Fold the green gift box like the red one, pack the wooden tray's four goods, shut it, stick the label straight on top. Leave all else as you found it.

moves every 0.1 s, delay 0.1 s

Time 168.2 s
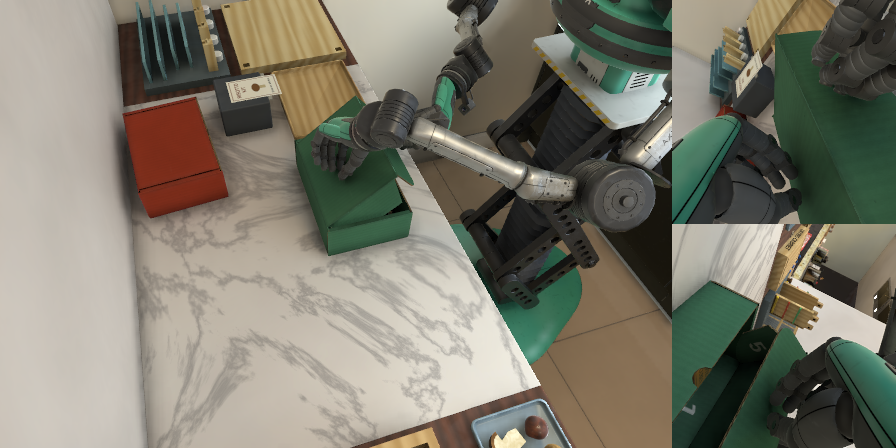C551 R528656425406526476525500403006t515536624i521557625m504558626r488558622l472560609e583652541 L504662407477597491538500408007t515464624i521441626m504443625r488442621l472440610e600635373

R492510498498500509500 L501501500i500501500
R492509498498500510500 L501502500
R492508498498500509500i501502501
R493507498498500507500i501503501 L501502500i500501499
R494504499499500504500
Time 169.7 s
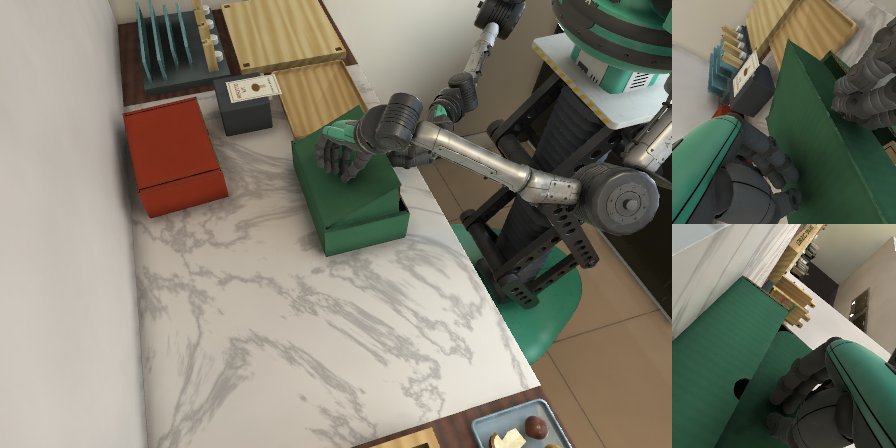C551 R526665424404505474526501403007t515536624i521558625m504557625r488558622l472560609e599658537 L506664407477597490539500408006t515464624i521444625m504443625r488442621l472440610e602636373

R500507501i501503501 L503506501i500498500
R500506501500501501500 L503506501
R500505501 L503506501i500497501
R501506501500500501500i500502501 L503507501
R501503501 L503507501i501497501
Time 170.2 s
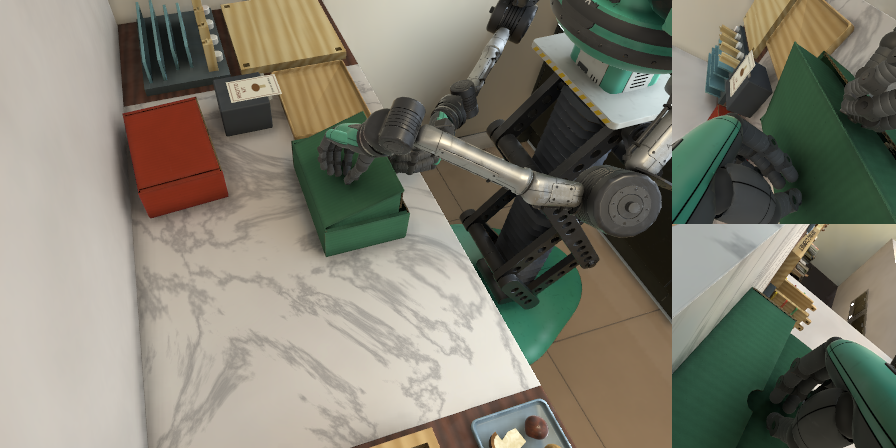C551 R528669425404504474526501403007t515536624i522559625m504558625r488558622l472560609e607659535 L507666408477597490539500408006t515464624i521444625m504443625r488442621l472440610e603637372

R502500501i500501501 L503507501500500499500
R505496502 L502506501i501497501
R509494504i500500501 L502506500
R512493506i499498500 L502505500i501497501
R512492508i499498499 L502505501
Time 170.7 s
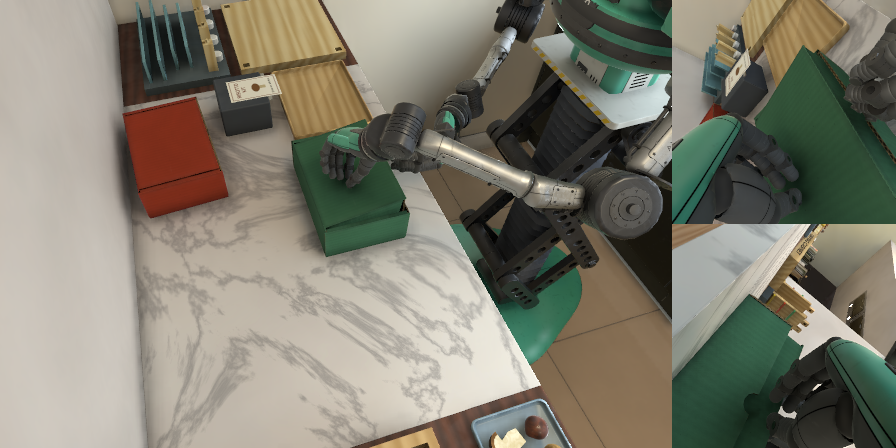C551 R532668427404504474526501403007t515536624i521559627m504558626r488558622l472560609e611658537 L508669408478597491539500408007t515464624i521443625m504443625r488442621l472440610e604638372

R508492509i500498499 L501506501i501497501
R502493510 L501508501
R499494511 L501508501i500497501
R498494511 L501508501
R497494510 L501508501i500498501
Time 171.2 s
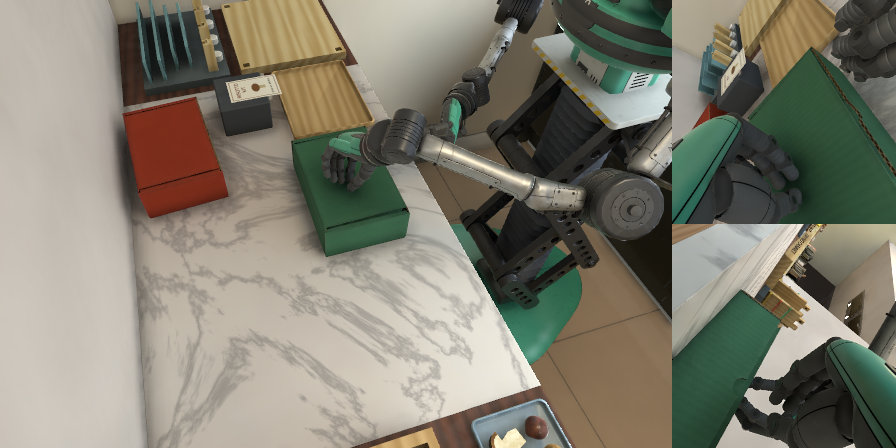C551 R533665432404504474526501403006t515536624i521557626m504558626r488558622l472560609e610656544 L509672408478597491539500408007t515464624i521443625m504443625r488442621l472440610e605639373

R497495509 L501508501
R498497505 L501505500
hold
Li500496501
hold
R499500501499501499500t500497501i500503500m500503500r500503500l500503500 L501503500
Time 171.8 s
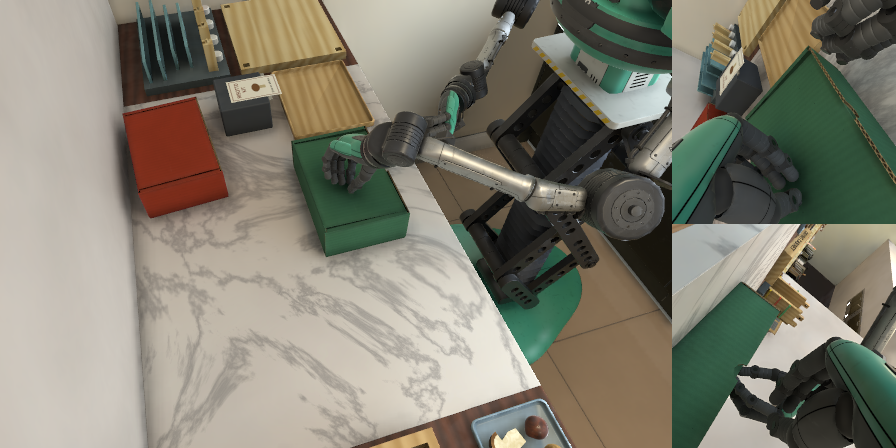C551 R533663435404503474526500403006t515536624i521557626m504558626r488558622l472560609e609655546 L509673408477597491539501408006t515464624i521443625m504443625r488442621l472440610e606640373

R495499509494502496500t500492501i500509500m500508500r500508500l500508500 L501494500
R491497518489504493500t500488500i500512500m500511500r500509500l500509500 L500484498
R488496527485507490500m500509500r500509500l500509500 L499478489500501501500i501500500
R485495533481508487500 L500480479500503501500i500502499
R483495537479509485500 L499482466499504502500i500503499e500491490
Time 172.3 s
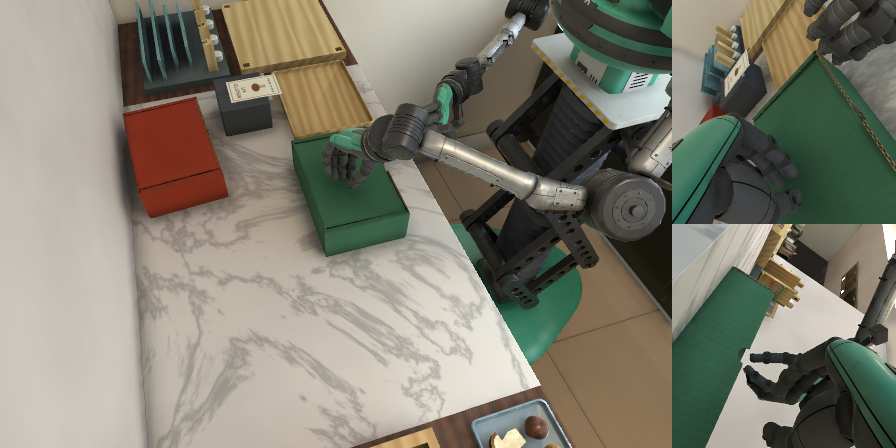C551 R528662444403512480517480404029t515525624i521569626m504569626r488569622l472571609e624655543 L509666405477597491538500408008t515464624i521440626m504443625r488442621l472440610e605637370

R481494538478510485500 L498483457499505502500
R480494539477510485500 L498486459499505501500
R481495540477510485500 L498490467499504501500
R481494540478510484500 L499494483
R481494540478510484500 L500498495
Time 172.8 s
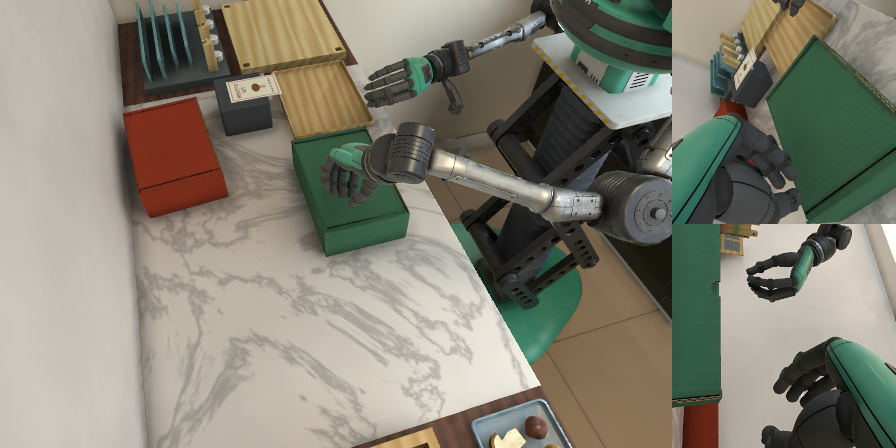C551 R518660465407534487490441420031t515524624i521570626m504570626r488571622l472572609e633653541 L508659386474596492531500405006t515464624i521443625m504443625r488442621l472440610e605632365

R480494541478510485500
R480494540477510485500
R480494539477510485500
R480495539478510485500
R478497534479510485500
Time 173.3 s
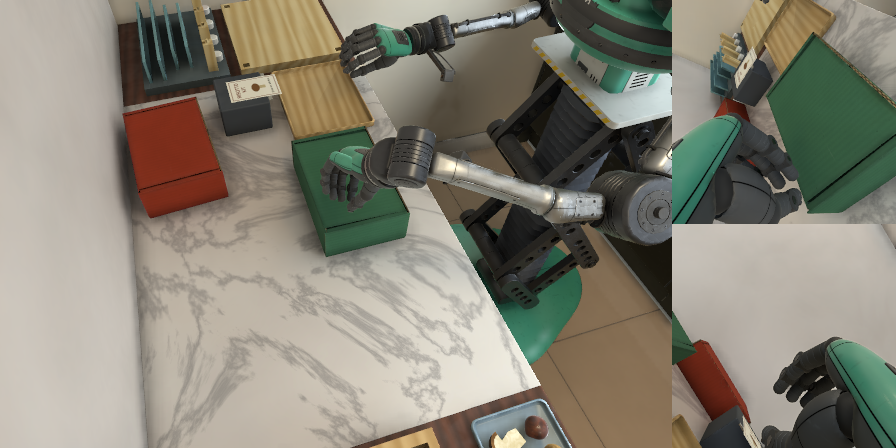C551 R507658487418554483458422454031t515524624i521570626m504570626r488571622l472572609e630651547 L509659386474596492531500405006t515464624i521443625m504443625r488442621l472440610e605632365

R476500527480509486500t500503500i500497500m500497500r500497500l500497500
R470506518486506492500t501505499i500497499m500498499
R463511510492504499500t500502500i500498500m500498500r500498500l500498500
R458515500496502503500
R457518491498501504500
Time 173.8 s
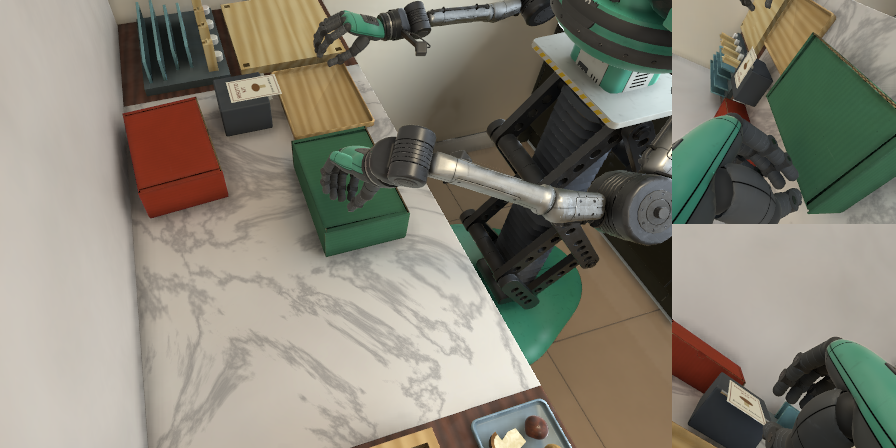C551 R491661497424561476442421481026t515527624i521567625m504568625r488568622l472570609e617655544 L509658386474596492531500405006t515464624i521443625m504443625r488442621l472440610e605632365

R463517488499500504500
R471513490500500504500
R484507494
R495502497500500501500 L501499500
hold
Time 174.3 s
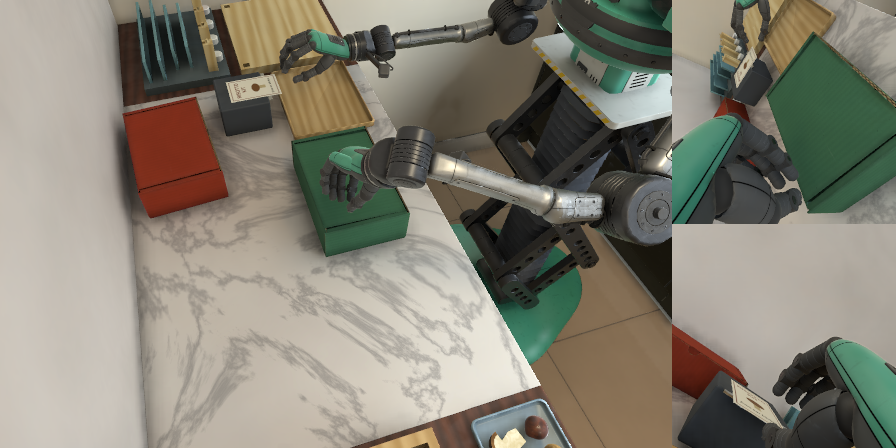C551 R475668492421556475446417483026t515526624i521567626m504568626r488568622l472570609e606659535 L508659386474596492531500405006t515464624i521443625m504443625r488442621l472440610e605632365

R501500500
R499501500500500501500t500502500i500498500m500498500r500498500l500498500
R493509500499500504500t500503499i500497499
R487516498498500507500t500501500i500497500m500497500r500498500l500498500
R485514495498499506500t500503500i500497500m500496500r500496500l500496500
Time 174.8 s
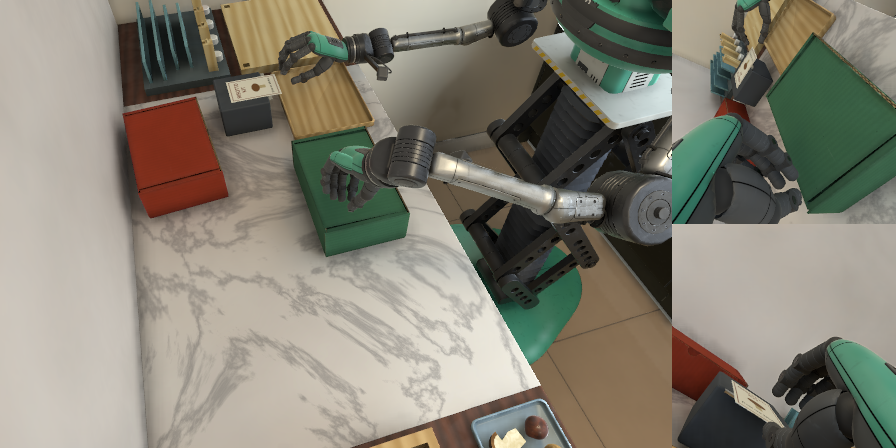C551 R474670492419552474450415484022t515528624i521565625m504566626r488566622l472568609e604660530 L509658386474596492531500405006t515464624i521443625m504443625r488442621l472440610e605632365

R484507495
R484503495500500501500t500500501m500499500
R485501496t500504499i500496499m500498499
R491500497t500501500i500499500m500499500
Rt500502500
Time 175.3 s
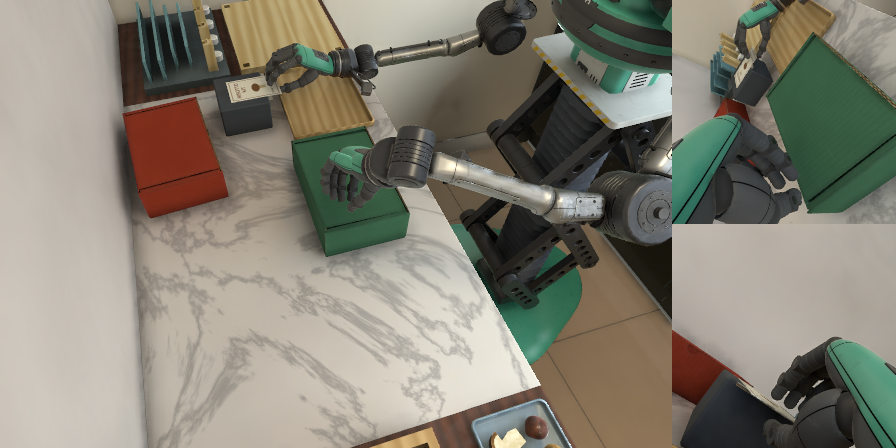C551 R465673489417548473454412485015t515531624i521561625m504562625r488563622l472565609e596660526 L509658386474596492531500405006t515464624i521443625m504443625r488442621l472440610e605632365

R500499500m500501500
Rt500501500i500498500m500497500r500497500l500497500
Rt500505500i500495500m500495500r500495500l500495500
Ri500495500m500495500r500495500l500495500
Rt500504500i500495500m500495500r500495500l501495500
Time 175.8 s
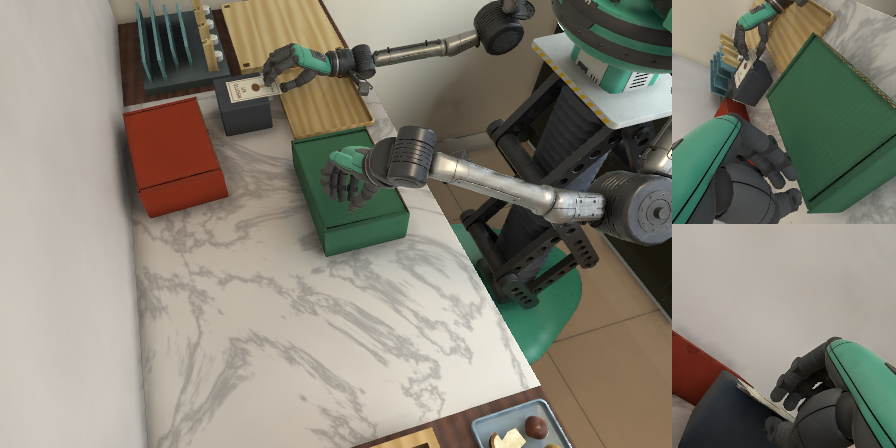C551 R465673489417548473454413485009t515534624i521558626m504558625r488559622l472561609e596660526 L509658386474596492531500405006t515464624i521443625m504443625r488442621l472440610e605632365

Rt500504500i500495500m500495500r500495500l501495500
Rt500504500i500494500m500495500r500495500l500495500
Rt500505500i500499500m500499500r500496500l500496500
Rt500504500m500500499
Rt500505498i499495498m500497498r500495500l500495500
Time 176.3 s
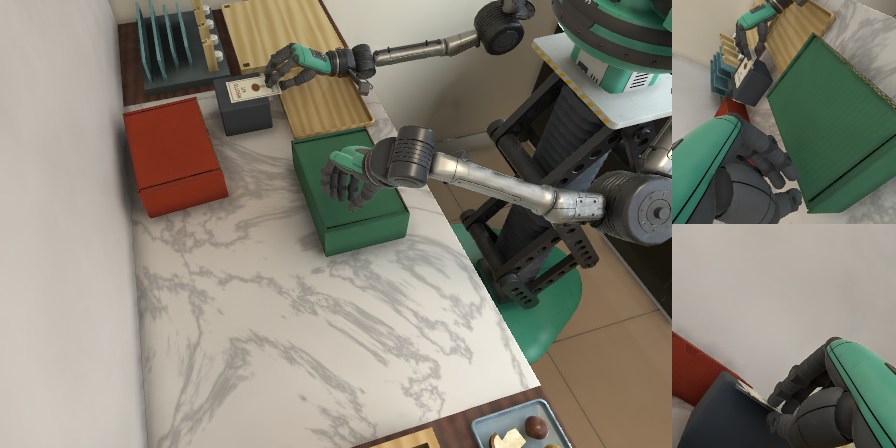C551 R465673489417548473454412485001t515538625i522555626m504555626r488552622l472554609e596660526 L509658386474596492531500405006t515464624i521443625m504443625r488442621l472440610e605632365

Rt501508497i499491497m500495498r500498499
Rt501511496i499490497m501494498r500497498
Rt501511496r501497498
Rr501498499
hold
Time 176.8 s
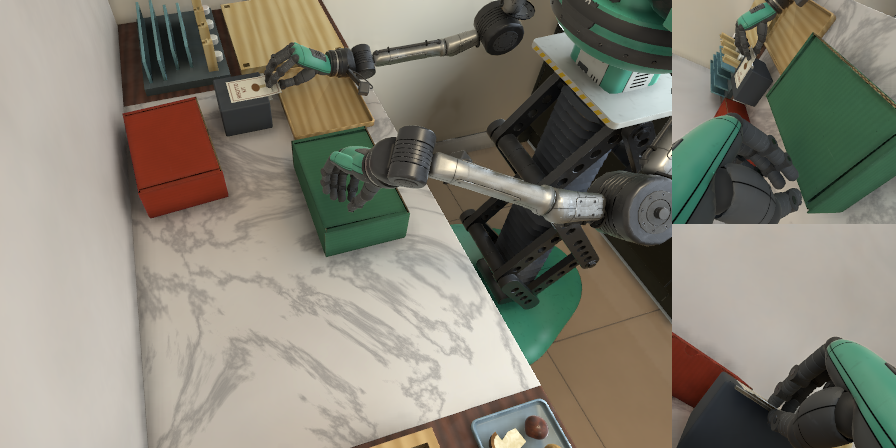C551 R465673489416548473454412485000t515540624i521553626m504553626r487551622l472549609e596660526 L509658386474596492531500405006t515464624i521443625m504443625r488442621l472440610e605632365

hold
hold
Re499499506
Re498498511
Re497498512
Re497498511
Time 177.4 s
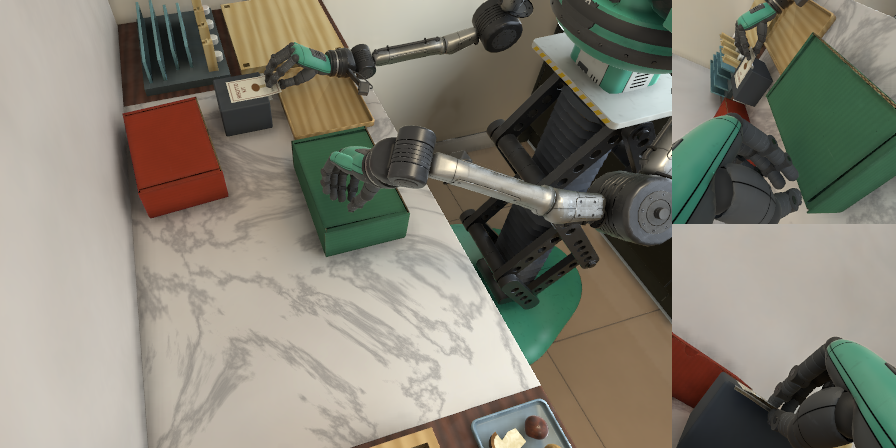C551 R465673489416548473455412485000t515540624i521553626m505553626r488551622l472549609e595659529 L509658386474596492531500405006t515464624i521443625m504443625r488442621l472440610e605632365

Re497497511
Re497496512
Re496496512
Re496496512
Re495495513
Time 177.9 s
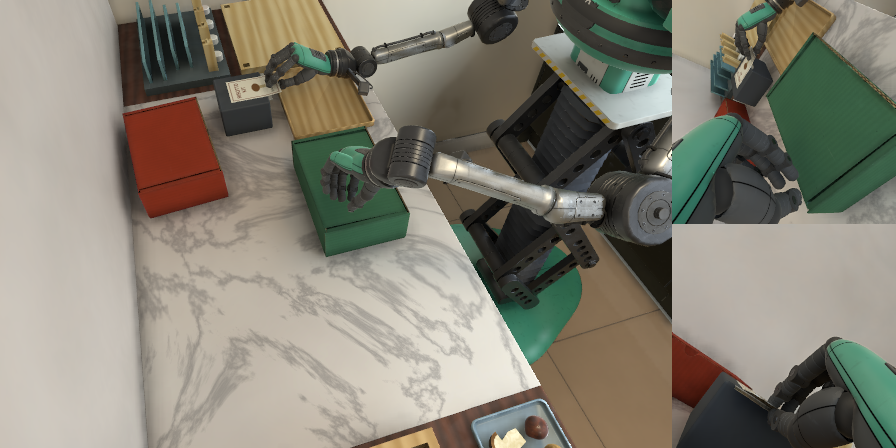C551 R465673489416548473454412485000t515540624i521553626m505553626r488551622l472549609e593657535 L509658386474596492531500405006t515464624i521443625m504443625r488442621l472440610e605632365

Re494494514
Re493493515
Re492492516
Re491490517
Re489489518
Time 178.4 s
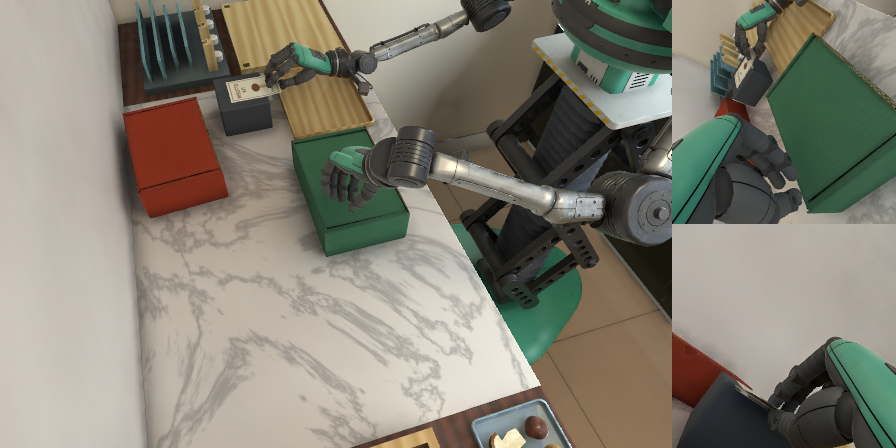C551 R465673489416548473454412485000t515540624i521553626m505553626r488551622l472549609e589653543 L509658386474596492531500405006t515464624i521443625m504443625r488442621l472440610e605632365

Re487487519
Re485484519
Re484482518
Re482481517
Re481480516
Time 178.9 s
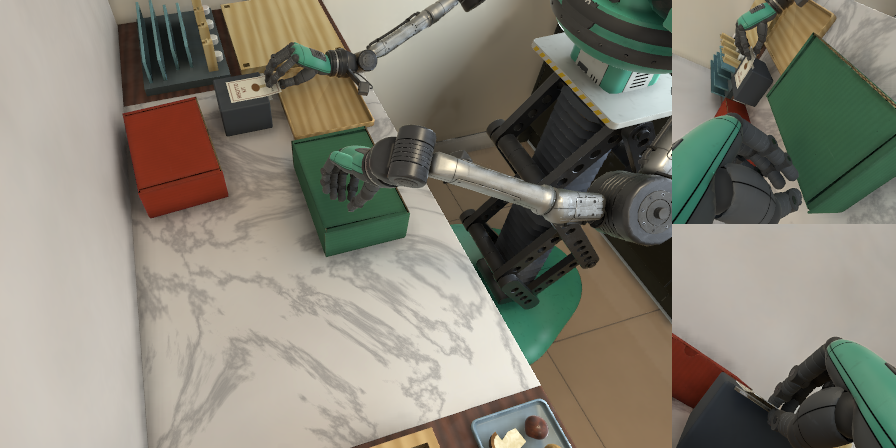C551 R465673489416548473454412485000t515540624i521553626m505553626r488551622l472549609e580644553 L509658386474596492531500405006t515464624i521443625m504443625r488442621l472440610e605632365

R500502501e480479514
R500499501e485482511
R500493501e493489507
R499487501
R499482500500500500500
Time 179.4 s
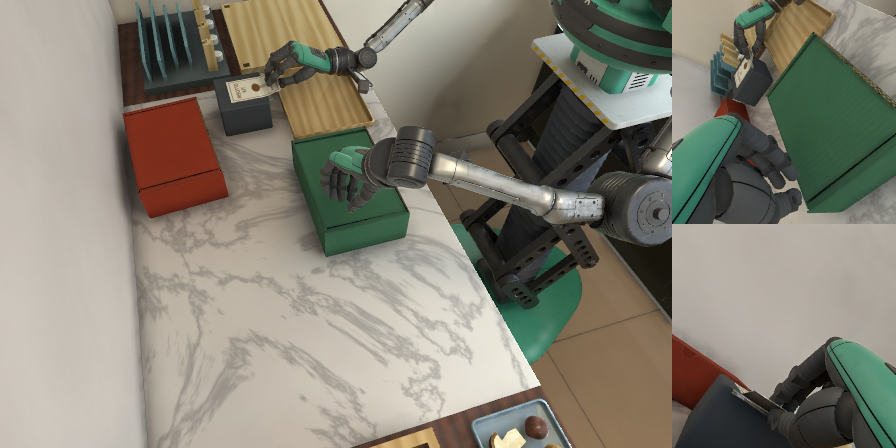C551 R464670489417549473454413485000t515541624i521552626m505552625r488550621l472549609e574637558 L508658386474596492531500405006t515464624i521443625m504443625r488442621l472440610e605632365

R500478500
R500474500
R506472501500500502500
R516470503499500504500
R526475496498500505500
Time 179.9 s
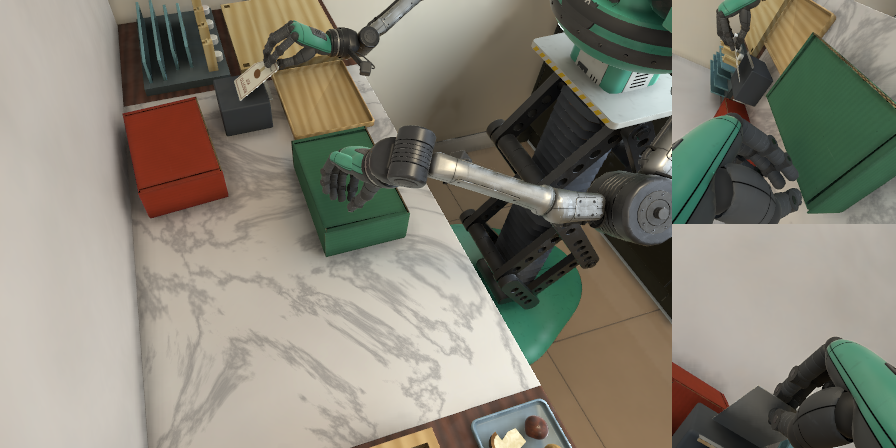C551 R467656490416546473456411486000t515541624i521552626m505552625r488549621l472549609e576633564 L509659386474596492531500405006t515464624i521443625m504443625r488442621l472440610e605632365

R533483482498500506500
R537491469498500507500e507509496
R538497461498500508500
R538500458498499508500
R538501457498499507500
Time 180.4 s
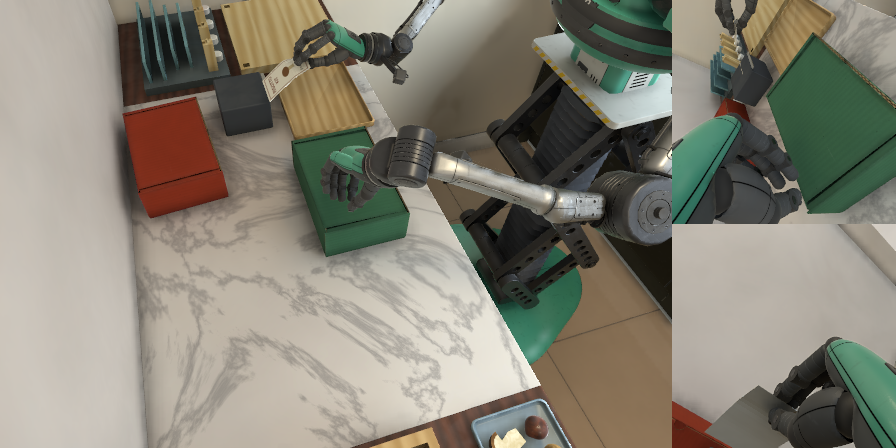C551 R487651474410534472467406489000t515541624i521552626m505552625r488549621l472549609e581638561 L509658386474596492531500405006t515464624i521443625m504443625r488442621l472440610e605632365

R538501458497499507500
R538500458497500507500
R536501457498500506500e506521471
R533502454499499506500e503519468
R526503451499499504500e502519462
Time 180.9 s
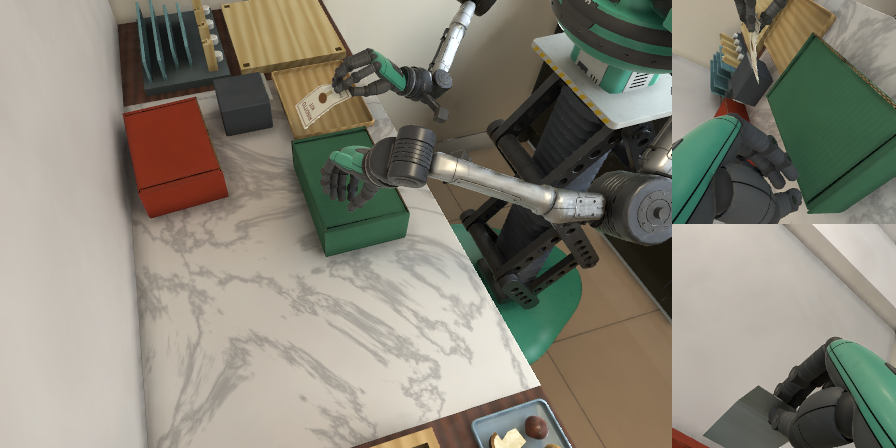C551 R507651451407522470479403493000t515541624i521552626m505552625r488549621l472549609e586651546 L509658386474596492531500405006t515464624i521443625m504443625r488442621l472440610e605632365

R519504448e501518456
R514504447e500515454
R512505448e500511454
R509507458t501508497e500506461
R506511474e499502474
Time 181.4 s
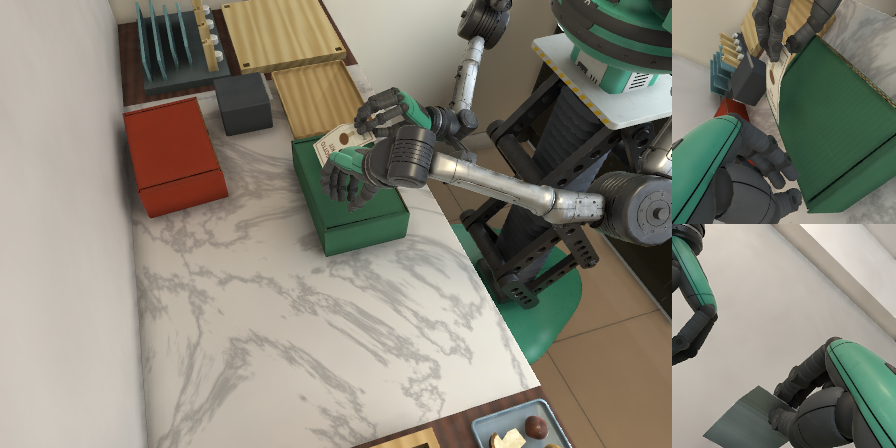C551 R515654424407521470480402493000t515541624i521552626m505552625r488549621l472549609e586658523 L509658386474596492531500405006t515464624i521443625m504443625r488442621l472440610e605632365

R503515488e500501486
R501517496e500501493
R500514500
hold
R500501500500500500500
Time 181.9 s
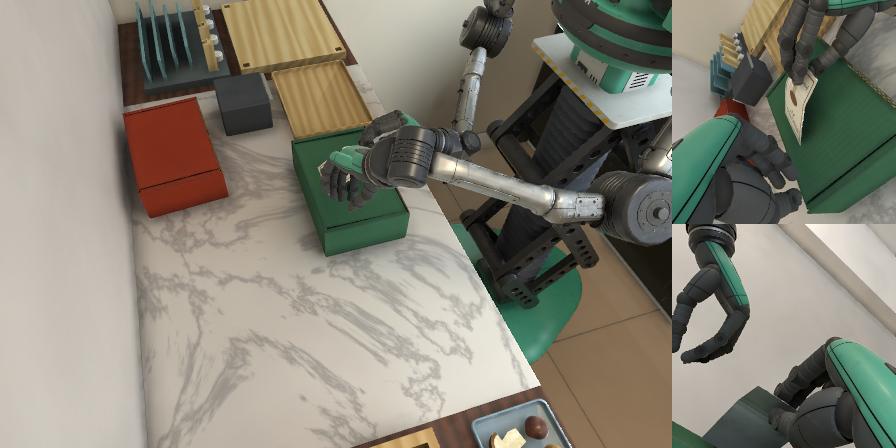C551 R516661421407521470480402493000t515541624i521552626m505552625r488549621l472549609e586658518 L509658386474596492531500405006t515464624i521443625m504443625r488442621l472440610e605632365

hold
hold
R500504500500501500500 L494503516501500497500
R501509500501503501500 L489508532502500493500
R502512501 L485511543503500490500
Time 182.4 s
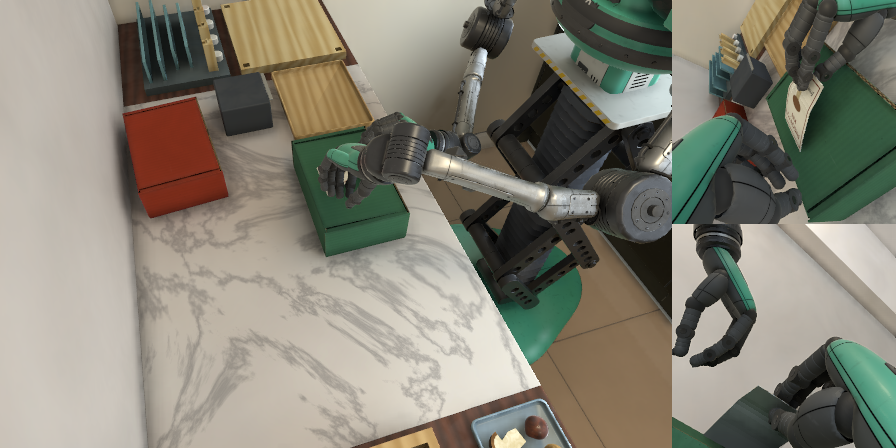C551 R516663421406521472480402493000t515541624i521552626m505552625r488549621l472549609e587658517 L506660393479597493531500405006t515464624i521443625m504443625r488442621l472440609e601631368

R502511502 L484512546503500490500
R502507501 L486515543503500491500
L489519535502500493500
L494520520501500496500
R500499500 L498517507
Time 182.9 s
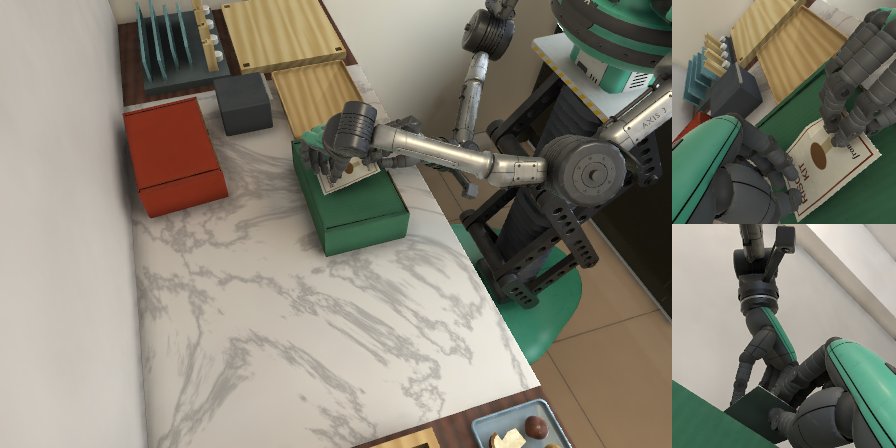C551 R517666421406520473481402493000t515541624i521552626m505552625r488549621l472549609e588658516 L500669412493600498531500405006t515464624i521443625m504443625r488442621l472440610e589629381

L500514500
L501511499
L501508500
hold
L500508500
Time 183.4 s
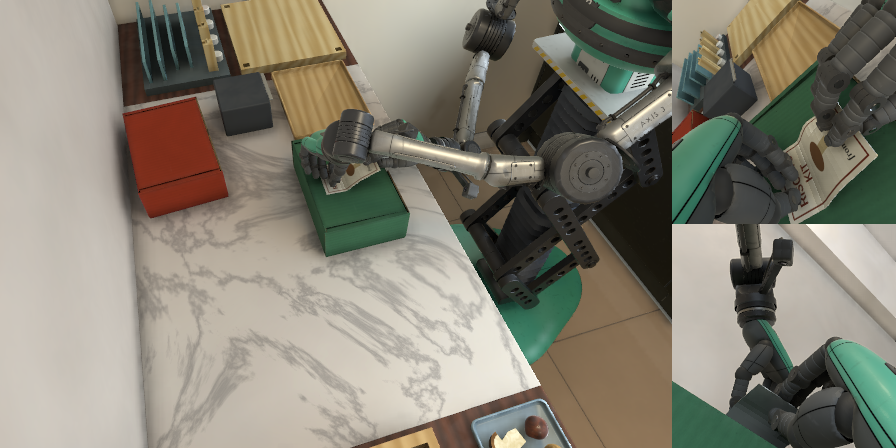C551 R517666421406520473481402493000t515541624i521552626m505552625r488549621l472549609e588658516 L500672412493600497531500405006t515463624i521443625m504443625r488442621l472440609e589630382

hold
Lt500501500
L500507499
Rt501506498i500495498m500497499 L500505499i500499500
Rt500502500i500498500m500499500 Lt500501501i500499501
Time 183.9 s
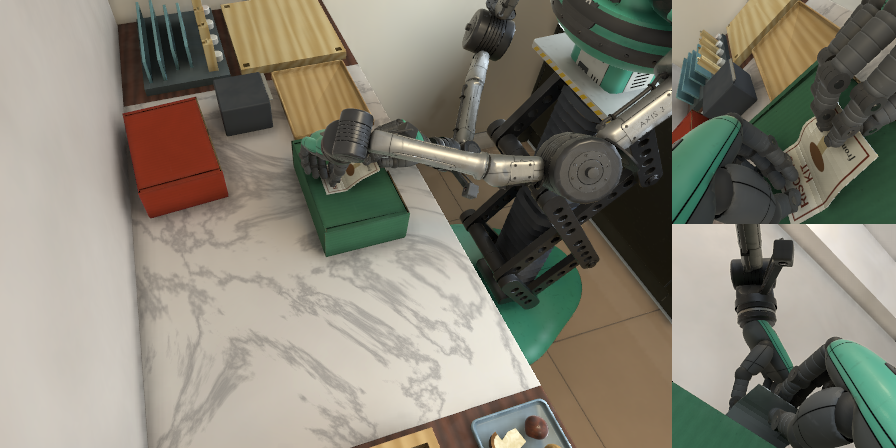C551 R517666421406520473481402493000t515541624i521552626m505552625r488549621l472549609e588658516 L500672412493600497531500405006t515464624i521443625m504443625r488442621l472440609e589630382

Rt500499500i500501500m500501500r500501500l500501500
Rt500499500i500501500m500502500r500502500l500502500 Li500499501
Rt500498500i500503500m500502500r500503500l500503500
Rt500497500m500503500r500503500l500503500 Li500498500
Rt500493500i500507500m500507500r500507500l500507500
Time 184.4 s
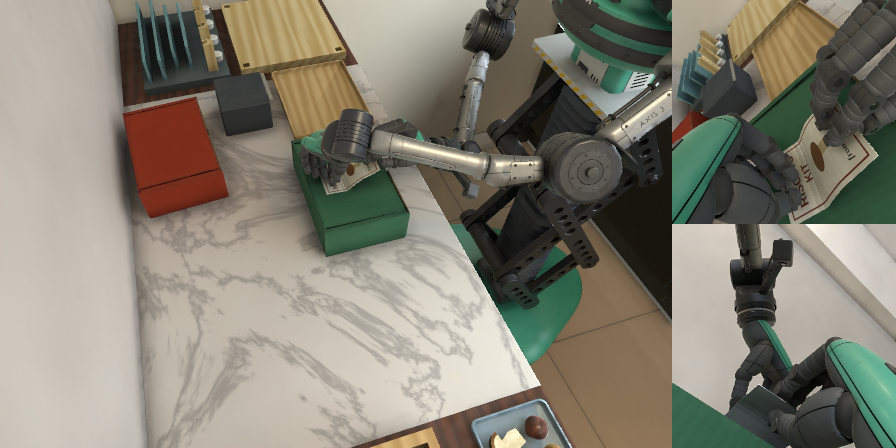C551 R517666421406520473481402493001t515538624i521555626m505555626r488552621l472552609e588658516 L500672412493600498531500405006t515463624i521443626m504443625r488442621l472440609e589630382

Rt500491500i500507499r500509500l500510500
Rt500491500m500505499r500508501l500508500
Rt500493501i500503500m500502500l500507500 Lt500502500i500501500
R500500500
R503500501
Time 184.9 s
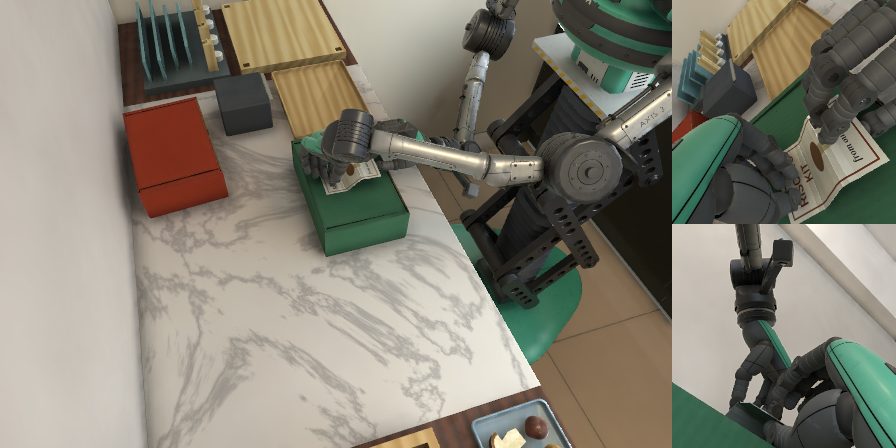C551 R517666421406520473481402493020t515527625i521562625m504561625r488562622l472564609e588658516 L500672412493600498531500405007t515464624i521442626m504443625r488442621l472440609e589630382

R508501502
R510501503t500501500
R511500504t500503500
R514499504t500504500
R516499506t500500499i500504500m500504500r499504500l500504500 Lt501502501
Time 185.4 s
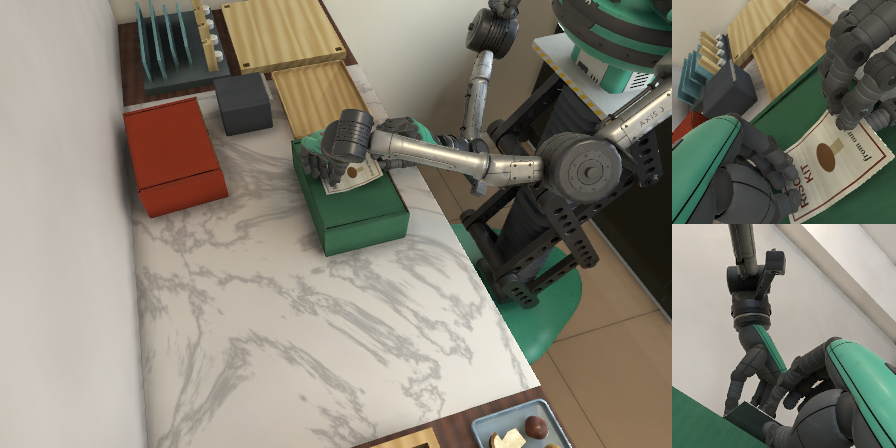C551 R523666423406520473481402493018t515529625i521562626m504562626r488562622l472564609e591659519 L500672412493600498531500405007t515464624i521443626m504443625r488442621l472440609e589630382

R513497514t500493500i500509500m500510500r499510500l500509500
R508494525t500487500i500514500m500513500r500513500l500512500e503498527 L500504499
R501490538t500484500i500516500m500517500r500516500l501513500e500493539 L501500499
R496488547t500486500i500515500m500515500r500512500l500515500e500489547 L505495500
R495486552r500510500e501484549 L517494504
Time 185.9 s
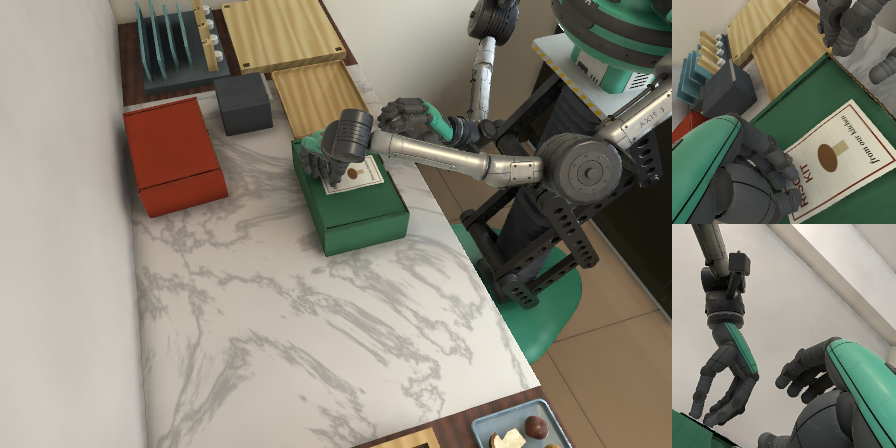C551 R526662439406521473480402493054t515513625i521581626m504581626r487580622l472583610e593657536 L501671412493600498531500405008t516465625i521443626m504443625r488442621l472440609e590630381

R496486551e501481548 L527497507t500499500e521518491
R497487545e501480541 L521502505
R497490536e500482532 L509507502t499498499
R498494520 L501508501
R498498507 L500507500
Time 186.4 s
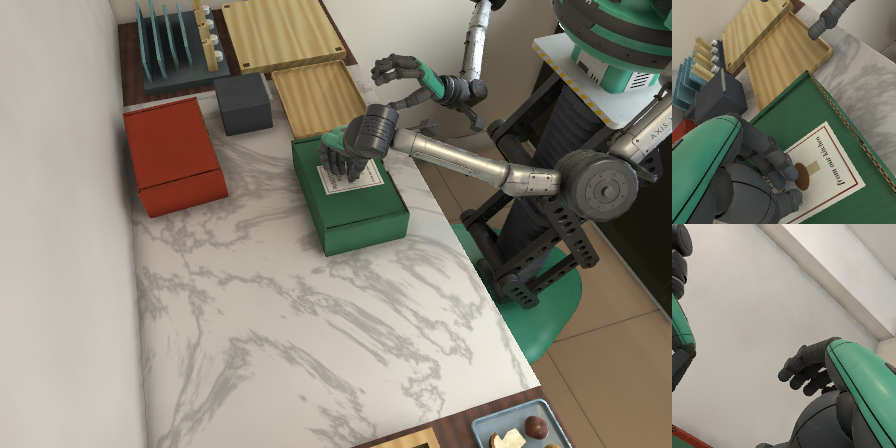C551 R524656460406521472481402493062t515508625i521585626m504585626r487586622l472588609e592647556 L508673415493600498531500405007t516464624i521443626m504443625r488442621l472440610e596636379

L501503500
L502500500
L509496502
L516494505
L519498505
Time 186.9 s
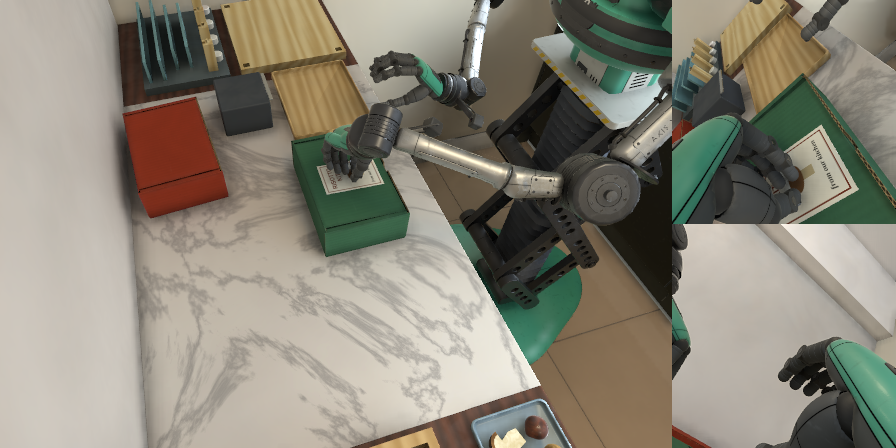C551 R524656460406520473481402493062t515508625i521585626m504585626r487586622l472588609e593647556 L512671416493600497531500405006t515464624i521443626m504443625r488442621l472440610e599637377

L517503505
L511507503
L504508501
L500506500
hold
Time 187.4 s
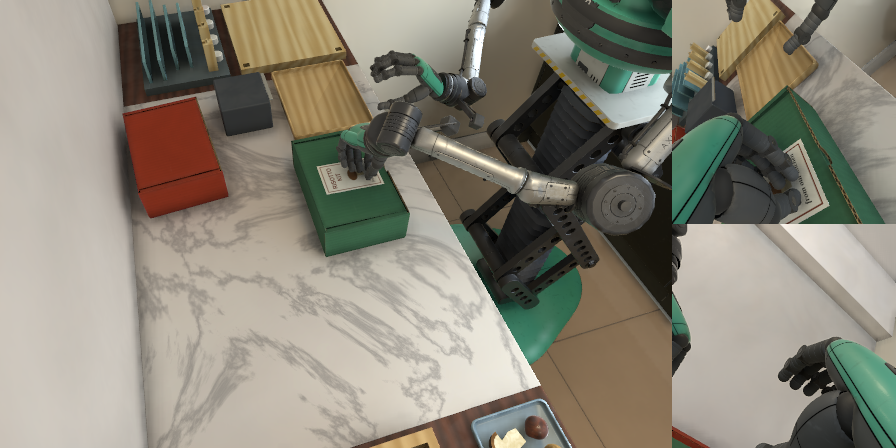C551 R524656460406520473481402493062t515508625i521585626m504585626r487586622l472588609e593647556 L517673417493600498531500405006t515464624i521443625m504443625r488442621l472440609e603639376

hold
Lt501500501
Li500499500
hold
R498501500
Lt501501500
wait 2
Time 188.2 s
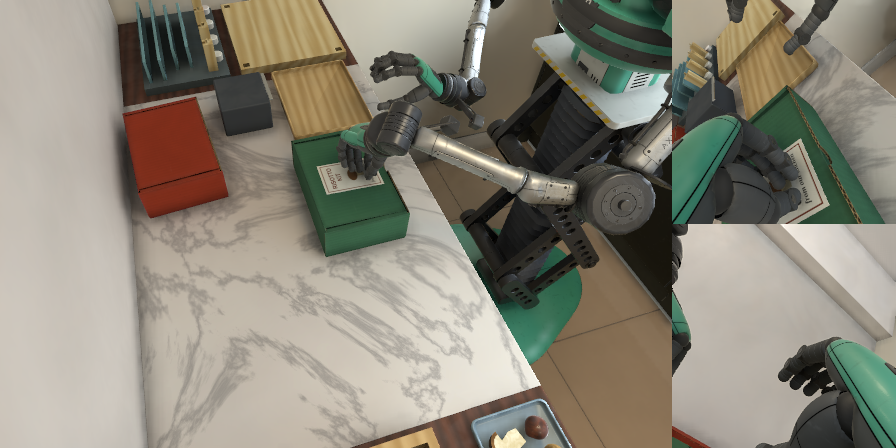C551 R524656461406520473481402493062t515508625i521585626m504585626r487586622l472588609e592648556 L517673417493600497531500405006t515463624i521442625m504443625r488442621l472440610e603639376

hold
L501495500t501502500i500501500
L502485497t501505500i500497500m500497500r500497500l500497500
L506478486500500502500t500510500i500492500m500491500r500491500l500493500
L513478473499500504500t500513500i500486500m500487500r500487500l500489500
L519479463499500506500t500516500i500484500m500484500r500484500l499484500
